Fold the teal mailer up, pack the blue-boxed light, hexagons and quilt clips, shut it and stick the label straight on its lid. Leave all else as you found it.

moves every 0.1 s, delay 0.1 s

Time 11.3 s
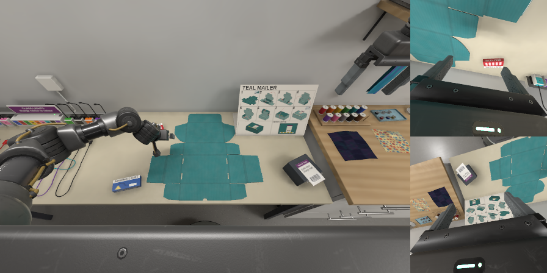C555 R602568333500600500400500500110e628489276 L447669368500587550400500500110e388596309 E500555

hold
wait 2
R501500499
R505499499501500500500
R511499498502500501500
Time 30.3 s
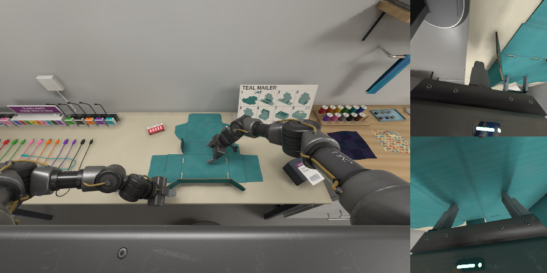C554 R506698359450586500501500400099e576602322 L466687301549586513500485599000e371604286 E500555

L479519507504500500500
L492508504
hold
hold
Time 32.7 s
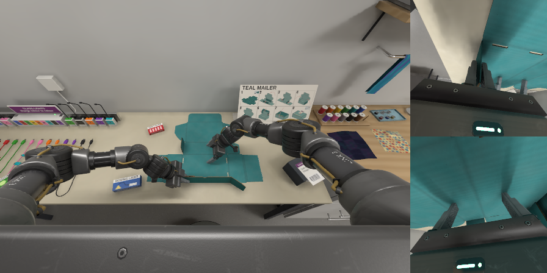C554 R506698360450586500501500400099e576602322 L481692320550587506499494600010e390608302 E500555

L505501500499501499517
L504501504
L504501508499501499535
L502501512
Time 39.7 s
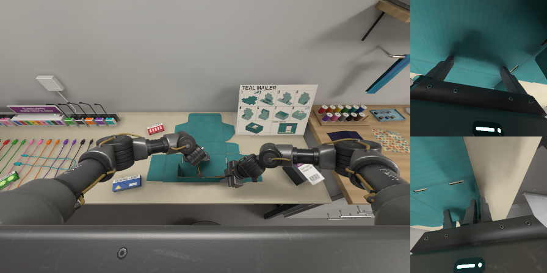C554 R522691320451587505499505400009e612605306 L491698352500592538400500500105e431613315 E500555

R494501508500499501536
R495501512 L500512500
R499501513499500501536
R500501512
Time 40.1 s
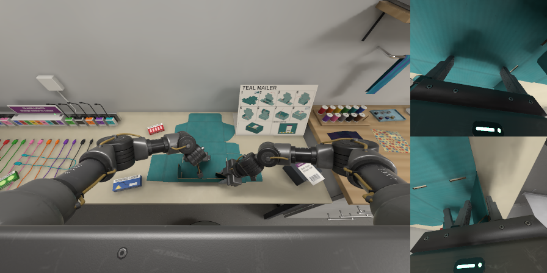C554 R521691321451587505499506400035e611605307 L492698352500592539400500500105e432613315 E500555

R500500512500500500526
R499500512
R500498512
R501484507
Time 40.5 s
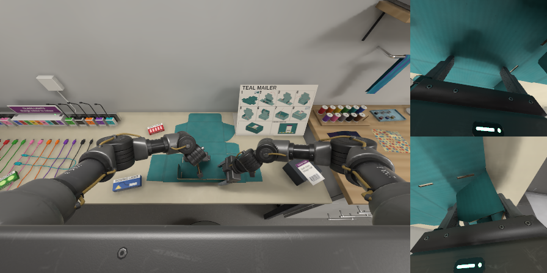C554 R520691325450587505499505400082e610605309 L492698352500592539400500500105e431613315 E500555

R502468502
R505459500499503500500
R508459503499508500496e515477505
R512467512499516500500e517481501
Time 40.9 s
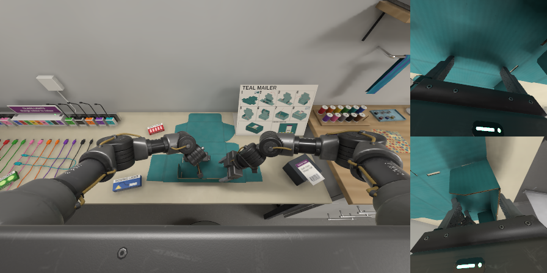C554 R521680327450587506498505400082e613599311 L492698352500592539400500500105e432613315 E500555

R517479520499524501484e516488496
R521491527499528501500e515496491
R523499530499528501488e512500491
R523504531499529501500
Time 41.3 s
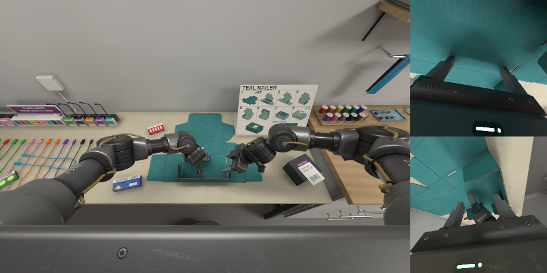C554 R527669333454586520468505405066e620593309 L492698352500592539400500500105e432613315 E500555

R524505531499529501487
R523505531499528501500
R523506530499528501487
R523507530499529500500
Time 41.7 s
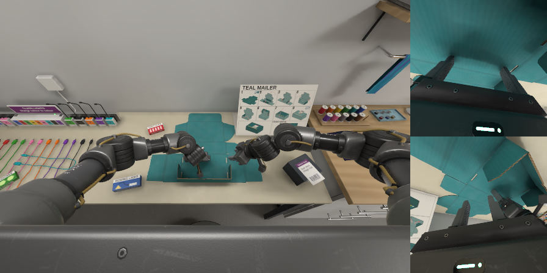C554 R536670343462586534437503423041e623595306 L492698352500592539400500500105e431613315 E500555

R523508530499529500488
R523510529500528500500e492504504
R523513528500528501490
R521517527499528501500
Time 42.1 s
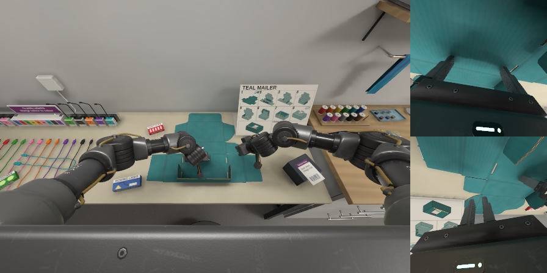C554 R545673355478586545411501455017e620597307 L492698352500592539400500500105e431613315 E500555

R519522524499528500495
R516528521499521500500
R514534517500513500500e487513499
R510534512500506500500e491510498
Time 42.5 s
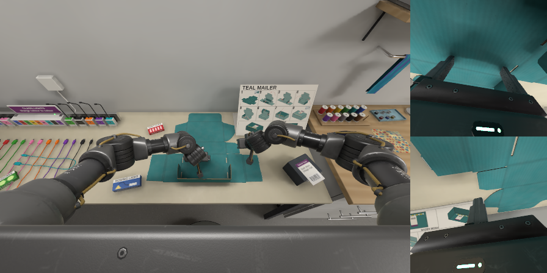C554 R555681366498587550400500495000e614602308 L492698352500592539400500500105e432613315 E500555

R507530507e492508499
R503519504e496505499
Re499502499
hold
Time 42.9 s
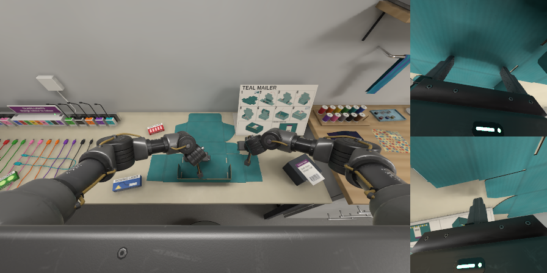C554 R558693369501587550400500501000e611606307 L492698352500592539400500500105e431613315 E500555

hold
hold
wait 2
R500502502
R500503502
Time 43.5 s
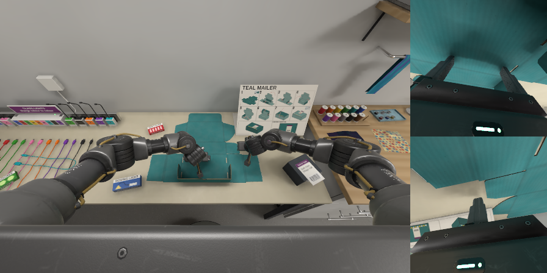C554 R558693369501587550400500501000e611606307 L492698352500592539400500500105e431613315 E500555

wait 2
R500502502
hold
R498506503
R496513504
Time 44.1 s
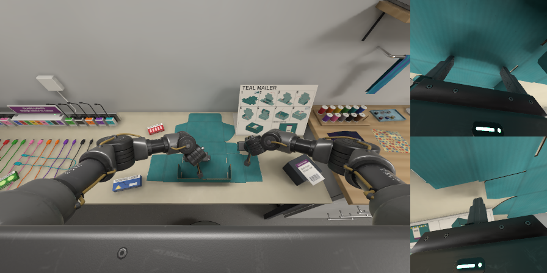C554 R557693369501587550400500501000e611606307 L492698352500592539400500500105e431613315 E500555

R494516503
R494513502
R494508502
R495503503
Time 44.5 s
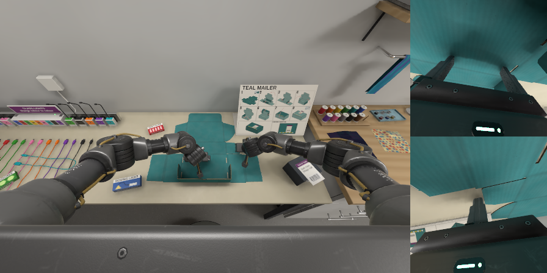C554 R556698369500587550400500500000e607609307 L492698352500592539400500500105e431613315 E500555

R495498503
R495492503
R493484503
R490478503
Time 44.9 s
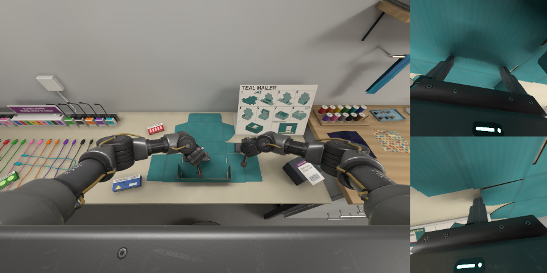C554 R554697369501587550400501501000e606609308 L491698352500592539400500500105e431613315 E500555

R486477503e499492507
R482477503e495493509
R477480503e490496509
R472486503500499502500e486500508
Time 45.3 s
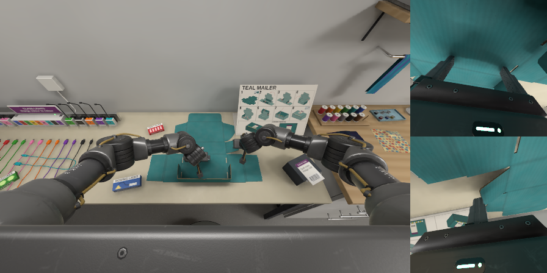C554 R551687370502587550400501501000e606606310 L491698352500592539400500499105e431613315 E500555

R467495504499497506500e487501506
R464504505497494510500
R467509506495493513500
R470512505493493515500
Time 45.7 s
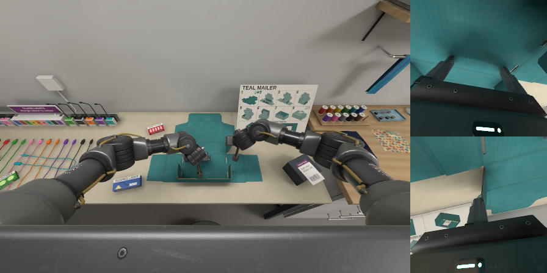C554 R538683370493587548400494497000e602606313 L492698352500592539400500500105e432613315 E500555

R473515505493493515500
R476519505492493515500
R481523505493494513500
R486523505495496511500
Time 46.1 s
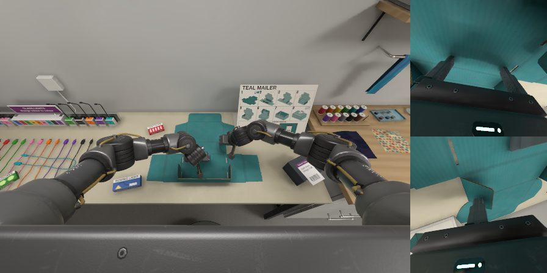C554 R527689371471588538404473489000e597608312 L492698352500592539400500500105e431613315 E500555

R492519504497497507500
R497510503498499503500
hold
R500502502
